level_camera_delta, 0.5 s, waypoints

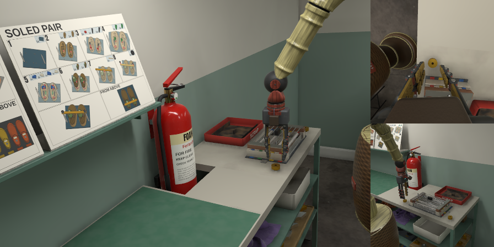R 295 576 1260, 0 100 1, -92 -1 40, 45. Base. Camera 645, -3 32 95, 100 9 0

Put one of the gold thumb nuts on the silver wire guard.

R497545497499500501500 B500500500
